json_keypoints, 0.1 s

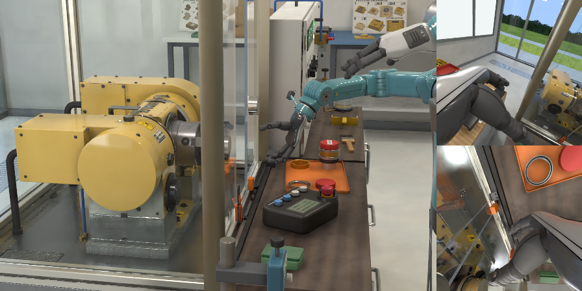R 590 -276 174, 88 43 -18, -21 3 -98, 85, tips 15 -3 124, 21 97 125, 3 97 125. L 401 333 519, 44 -67 -60, -82 -57 4, 96, tips 15 12 123, 21 -106 124, 4 -106 125. Base. Camera 628 1638 750, 5 -96 -29, -100 -5 -1
{"right": {"points": [484.3, -327.8, 195.8, 601.5, -277.3, 225.4, 579.0, -274.4, 122.6], "thumb": [15.2, -3.0, 124.2], "index": [21.5, 97.2, 125.4], "middle": [3.5, 97.3, 125.0]}, "left": {"points": [348.1, 413.2, 591.0, 352.9, 299.9, 521.1, 448.3, 365.8, 517.0], "thumb": [15.1, 11.9, 123.1], "index": [21.2, -105.6, 124.3], "middle": [4.1, -106.2, 125.3]}, "base": [0.0, 0.0, 0.000]}

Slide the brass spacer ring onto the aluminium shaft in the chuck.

{"right": {"points": [481.8, -357.4, 199.5, 592.3, -289.8, 219.8, 568.4, -302.7, 117.8], "thumb": [15.3, -3.9, 124.2], "index": [21.4, 97.1, 125.4]}, "left": {"points": [348.2, 413.2, 591.0, 353.0, 299.9, 521.1, 448.3, 365.8, 516.9]}, "base": [0.0, -0.1, 0.000]}
